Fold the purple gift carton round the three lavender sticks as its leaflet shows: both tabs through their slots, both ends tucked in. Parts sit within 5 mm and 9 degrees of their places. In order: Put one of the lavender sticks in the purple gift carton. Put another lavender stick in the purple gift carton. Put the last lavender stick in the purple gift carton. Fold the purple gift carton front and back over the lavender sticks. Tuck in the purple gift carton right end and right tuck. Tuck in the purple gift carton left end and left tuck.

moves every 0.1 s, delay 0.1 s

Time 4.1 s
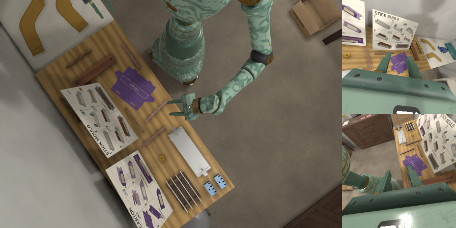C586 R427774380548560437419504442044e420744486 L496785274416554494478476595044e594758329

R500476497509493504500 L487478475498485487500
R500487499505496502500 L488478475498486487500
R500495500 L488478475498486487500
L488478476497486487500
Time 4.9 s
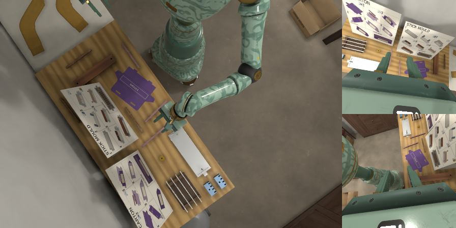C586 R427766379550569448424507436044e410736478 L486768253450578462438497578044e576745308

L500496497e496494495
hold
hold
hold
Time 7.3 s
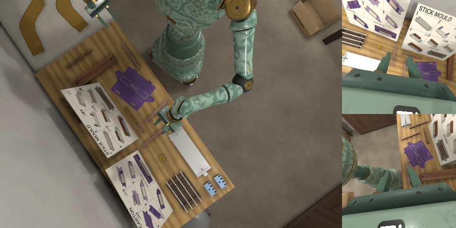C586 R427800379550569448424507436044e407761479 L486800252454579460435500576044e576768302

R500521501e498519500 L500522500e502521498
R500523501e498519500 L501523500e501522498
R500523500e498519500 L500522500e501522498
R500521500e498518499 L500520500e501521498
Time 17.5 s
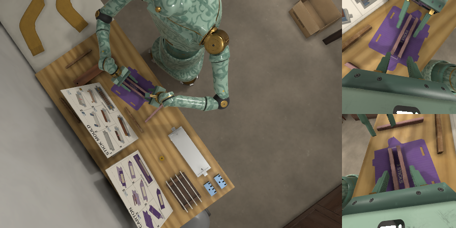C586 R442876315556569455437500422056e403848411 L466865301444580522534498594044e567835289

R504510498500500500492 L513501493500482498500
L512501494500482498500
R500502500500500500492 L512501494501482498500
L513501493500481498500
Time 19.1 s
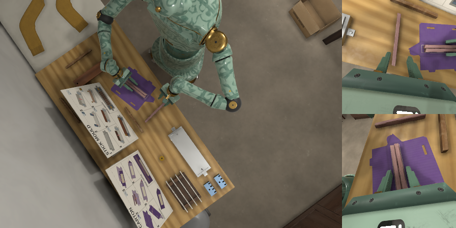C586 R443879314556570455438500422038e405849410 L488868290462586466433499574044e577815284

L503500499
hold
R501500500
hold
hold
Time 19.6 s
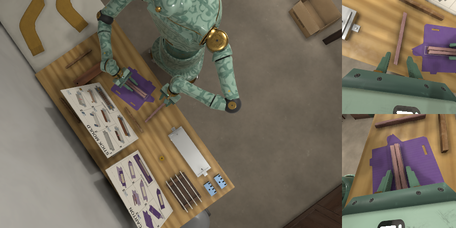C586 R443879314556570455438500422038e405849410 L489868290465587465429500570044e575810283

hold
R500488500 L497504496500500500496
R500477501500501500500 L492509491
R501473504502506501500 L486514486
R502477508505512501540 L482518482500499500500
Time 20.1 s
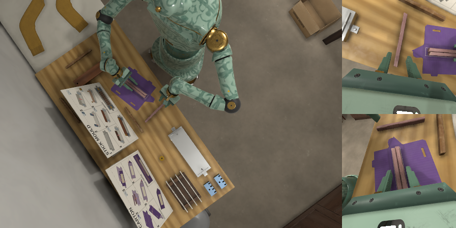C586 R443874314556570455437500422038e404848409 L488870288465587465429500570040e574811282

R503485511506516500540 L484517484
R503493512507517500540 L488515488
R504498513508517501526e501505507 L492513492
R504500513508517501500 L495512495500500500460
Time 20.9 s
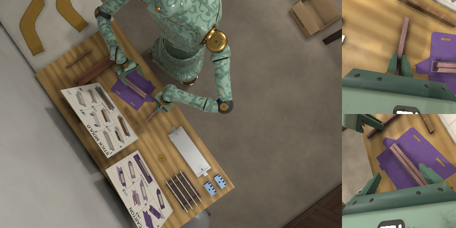C586 R445868323531580449409510460104e402848414 L480880280465587465428500570013e567816282

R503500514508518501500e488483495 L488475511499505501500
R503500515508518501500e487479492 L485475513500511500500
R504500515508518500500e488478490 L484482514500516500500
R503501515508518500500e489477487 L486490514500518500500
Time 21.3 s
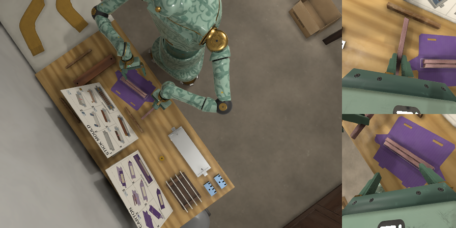C586 R447868329517586452402512487104e398843412 L475871284462586467434500575014e564813281

R503500515508517501500e491478485 L488496512500518500500
R503500516508517501500e494478483 L488497511500519500500
R504500515508518501500e495477482 L489498512500519500500
R503500515508518501500e497478481 L489498512500519501500
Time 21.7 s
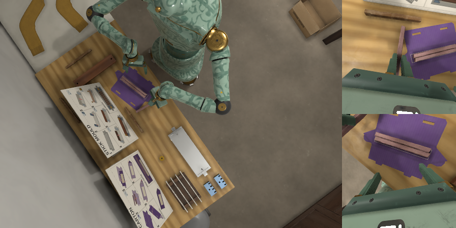C586 R448869335504591459402511513104e394834407 L470869289455587478456500590012e563811280

R504499516508518501500e499481482 L489499512500519501500
R504499516508517500500e501482482 L490499512500519500500
R504499516508518500500e501479481 L490499512500519500500
R504500516509518501500e502479481 L490499512500519500500
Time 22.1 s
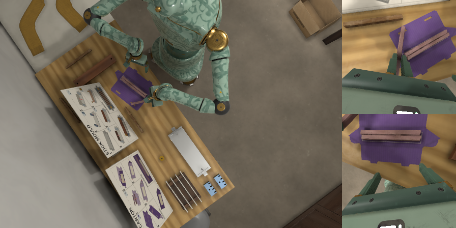C586 R450868342494595470409507540104e394825399 L465868294451587491483500598012e561810280

R504500514508516501500e503481483 L490498511500518500500
R504499512506513501500e503485487 L490498512500519500500
R502499508504508500500e502492492 L490499512500519500500
R501499504502503500500 L490499511500519501500
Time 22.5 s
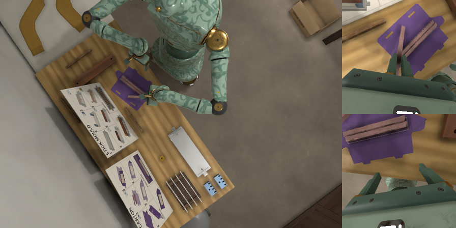C586 R451869348487598482420501560104e395818393 L460868298450587505510500599012e557809280

R500500501 L491499511499518500500
L491498511499518500500
L491499512500519500500
L491499512500519500500
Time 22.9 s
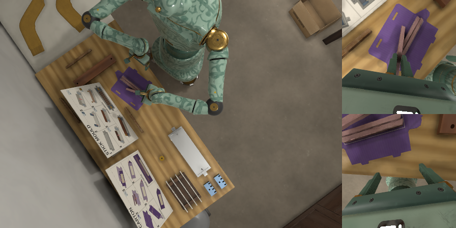C586 R451869349487598484422499563104e395817392 L456868303454587518537500593012e551809279

L492499510500517500500
L494499509500514500500
L496499506500509501500
hold
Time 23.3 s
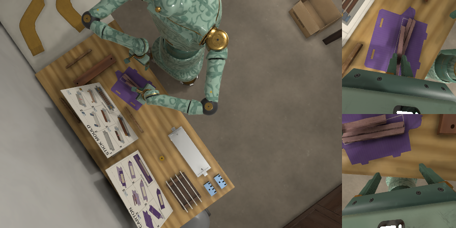C586 R451869349487598484422500563104e395817392 L453868307459586530559500581012e545809280

hold
hold
L495506504
L489512508
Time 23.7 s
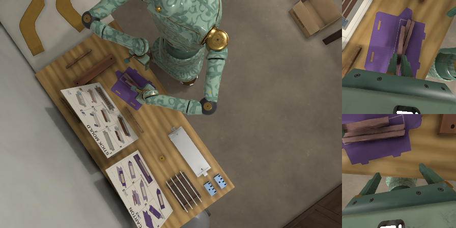C586 R451869349487598484422500563104e395817392 L452868308460586531561500579012e545809280

L487514510
L488514509
L493513506
L496512504499500499512
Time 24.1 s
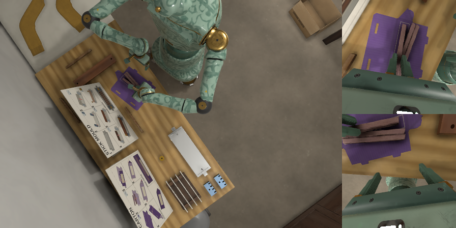C586 R451869349487598484422500563104e395817392 L447874312460586531561500579012e539812281

L499507501
L500503501
L500499501500500500500
R501500499 L500498500
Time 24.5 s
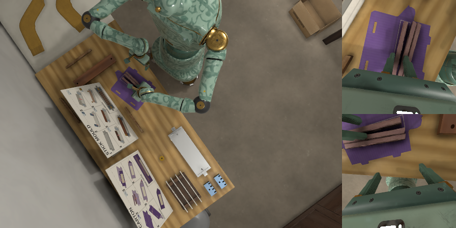C586 R451869349487598484422500563104e395817392 L446877312460587530561500579024e537814282

R503502495502500498500e502498496 L502491499e502492498
R506504490504500496500e504495492 L502484496500500500528
R509505487505500496500e507494488 L496482487502500502500
R509506486506500496500e508495486 L487485477505500503500
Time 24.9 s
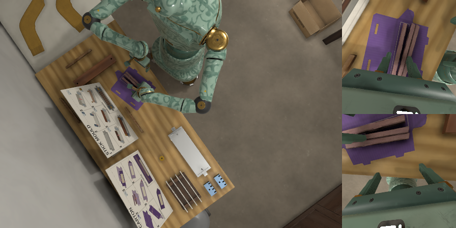C586 R453870346490599488422500563104e396816390 L446872311460586531561500579053e538811282

R509507485506500495500e509499487 L479494469506500504500
R508506485506500495500 L475502467507500505500
R508505486505500495500 L478504473506499504500
R508505488504500496500 L485503481504499503500
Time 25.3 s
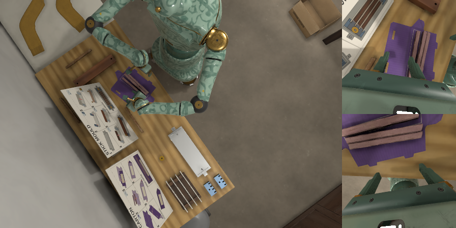C586 R457873339497600497422499562104e400815384 L438871298455580539561496579052e534813283

R505503493502500497500 L492502491
hold
R500499500500500500500
hold
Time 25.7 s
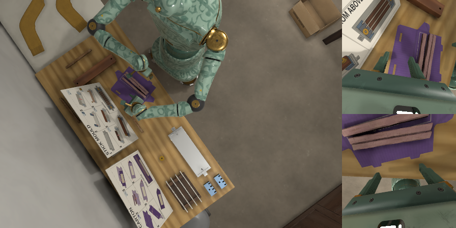C586 R458874337500600500422500562104e402817382 L435871294453579541561495579052e530815284

hold
R494499499498495500460
R488497499496489500460 L500499500
R484496499495485499460
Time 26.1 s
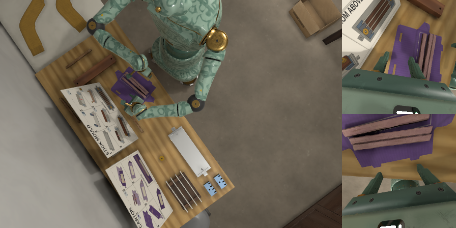C586 R457874336500600499419501559078e402816383 L435871294453579540561496579052e530815284

R482496498494483499482
R482496497493482500500
R482497497493483500500
R482497498494483499500
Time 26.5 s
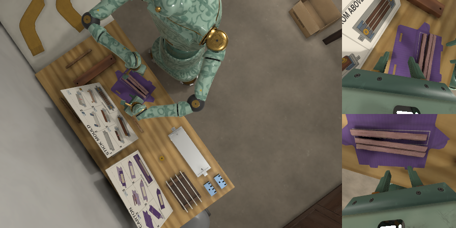C586 R449872335502599490407506536046e396814389 L435871294453579540561496579052e530815284

R482498498494483499500
R482498497494482500500
R483499498494482500500
R483499498494483499500
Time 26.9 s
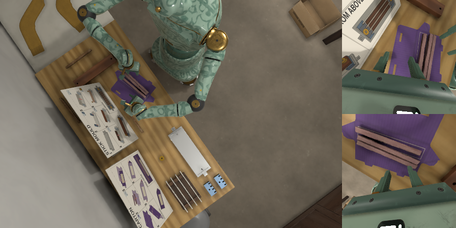C586 R441871334507598482401509511046e391813397 L435871294453579540561496579052e530815284

R484500498494483499500
R484501498493483500500
R484501498493483500500
R484501498494483499500
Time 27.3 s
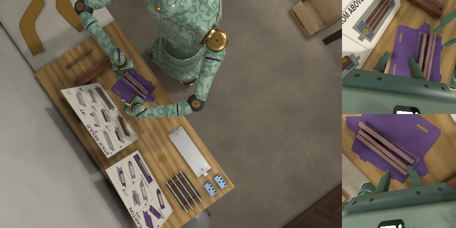C586 R434872333513596475402509485046e387812405 L435871294453579540561496579052e530815284

R484501498494483499500
R484501498494483499500
R485501499493483499500
R484502499493482500500
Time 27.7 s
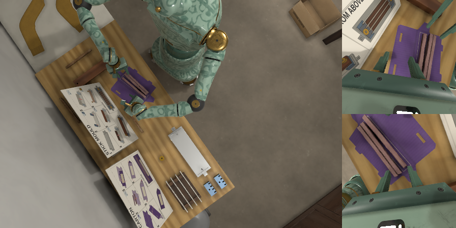C586 R428872332521593471409508460046e385813412 L435871294453579540561496579052e530815284

R485502499494482500500
R485501498494483499500
R485501499494483499500
R485502499494484500500
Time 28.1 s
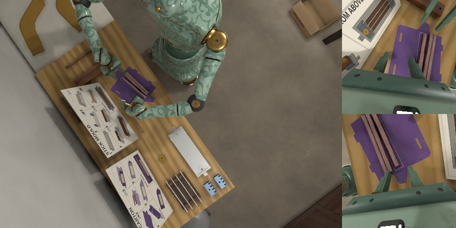C586 R421873331530590469422504438046e384813416 L435871294453579540561496579052e530815284

R488501499495486500500
R494500500497492500500
hold
R500500500
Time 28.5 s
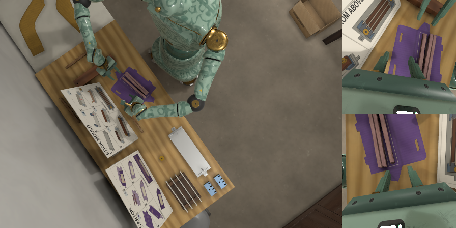C586 R417874331535588469433500426046e384813418 L435871294453579540561496579052e530815284

hold
hold
R502506497502500503500
R504513494505500505500
R506513493505500505500
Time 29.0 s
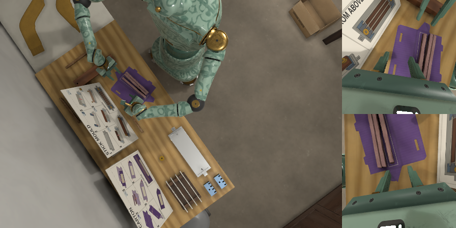C586 R417875330533589470433500426046e384814417 L435871294453579540561496579052e530815284

R507508494503501504500
R508503494502501503500
R508501495
R507500499
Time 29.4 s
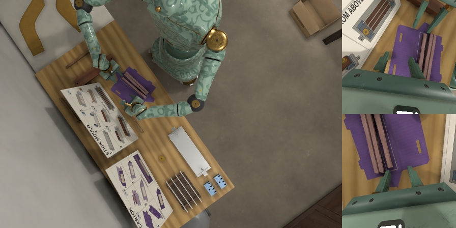C586 R420879327528593474432500426046e386814410 L435871294453579540561496579052e530815284

R505500505500501500500
R505500508
R506499508500501500500
R507499507500501500500
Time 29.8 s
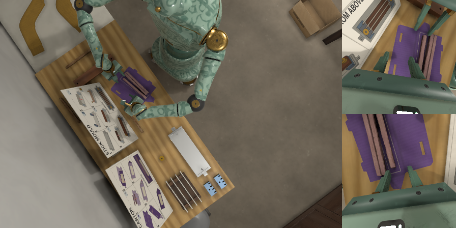C586 R422879328527593475432500427046e386814410 L435871294453579540561496579052e530815284

R506499506
R504494500498499498500
R503487492496498496500
R506482489495498495500
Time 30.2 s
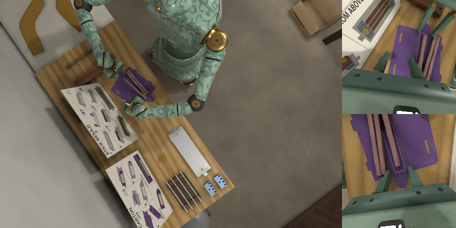C586 R424878330528592474431500427046e386814412 L435871294453579540561496579052e530815284

R509482489495498495500
R507488493
hold
R501498500
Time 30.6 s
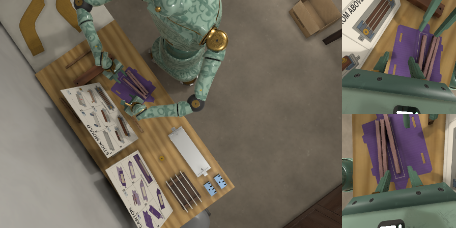C586 R427872326534589469433500425046e386814411 L435871294453579540561496579052e530815284

hold
R501500500500500499474
R507502495
R515503490
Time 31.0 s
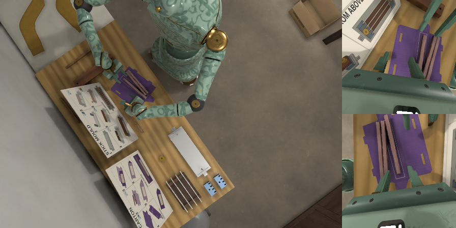C586 R427872325535588469433500425041e386814411 L435871294453579540561496579052e530815284

R522505485
R524506483
R519508486
R512510492
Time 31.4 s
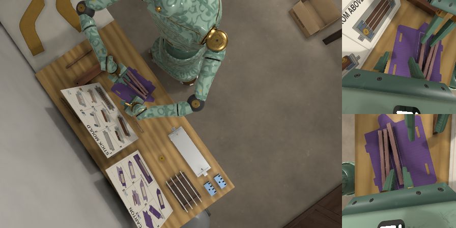C586 R435874320535588469433501425020e389816403 L435871294453579540561496579052e530815284

R507511496
R504511497
R503507498
R501502500500499501500
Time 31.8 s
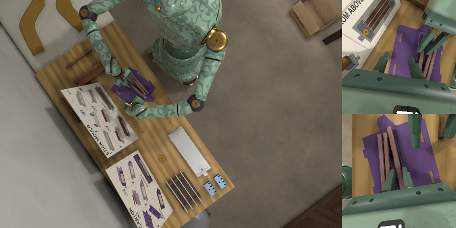C586 R439879317535588469433501425020e391819400 L435871294453579540561496579052e530815284

hold
hold
hold
R500499500499500500480
hold
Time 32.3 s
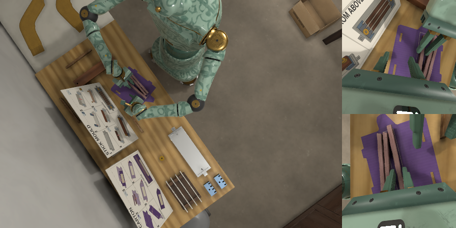C586 R439879317535589470434500425020e391819399 L435871294453579540561496579052e530815284

hold
hold
R501495500
R501487500
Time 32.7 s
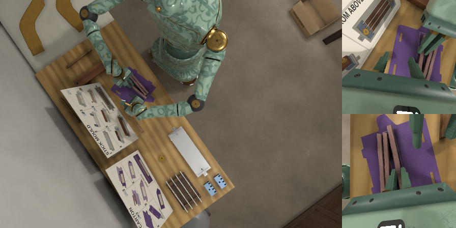C586 R439879317535588469434500425013e391819400 L435871294453579540561496579052e530815284

R498479501
R494474504
R485475509
R472482516501498500500
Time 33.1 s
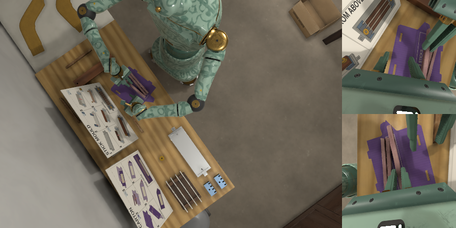C586 R437870318535588469434499425013e390815401 L435871294453579540561496579052e530815284

R463489521 L504499503500501500504
R459492522500498499500 L511498508499503501500
R465493519500498499500 L519497512499504501500
R474494514500498500500 L524497514499505501500
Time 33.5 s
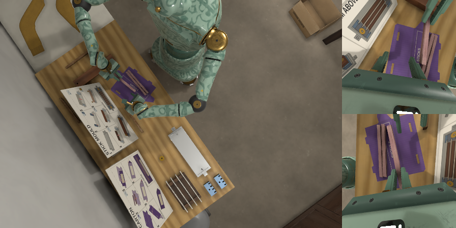C586 R421866326536588470436500423013e385811411 L438871296454579541563497578056e532815284

R485496509 L526497515500506501500
R493498504 L527497516500507500500
L527497517499507500500
L526497517499506501500
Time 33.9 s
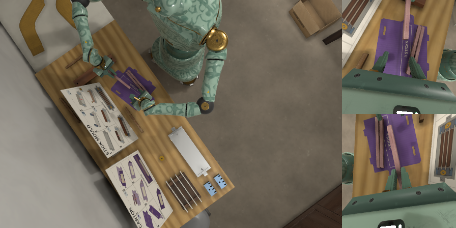C586 R416865329536588470437500422013e383809416 L448870303456579544569498572056e542814281

L525497515500506501500
L522498513500506500500
L516498510500504500500
hold
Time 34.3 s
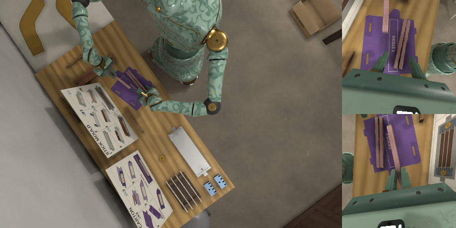C586 R416865329536588470437500422013e384809416 L458869309459579546575500566056e551814280

hold
L500500501
hold
hold
hold
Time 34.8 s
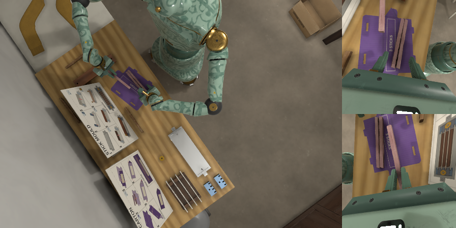C586 R416865329536588471437500422013e384809416 L459869309459578547575500566056e552814280

hold
R501499501
hold
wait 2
L497503505500500500492
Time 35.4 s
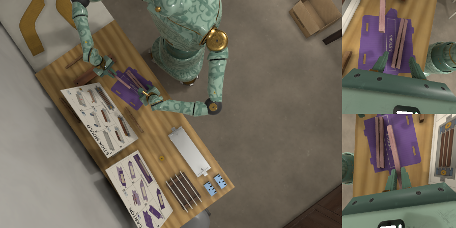C586 R416865329536588471437500422013e383809416 L459869309459578547575500566056e552814280

L492507510
L487512516
L485515518
L487515515
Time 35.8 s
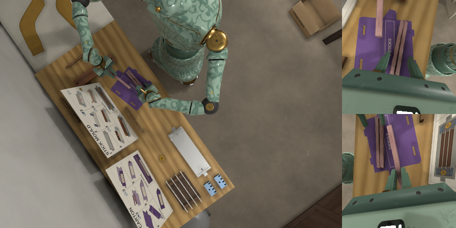C586 R416865329536588471437500422013e384809416 L455872314460578547575500566048e548816281

L492513511
L495511507
L497510505
L498506503
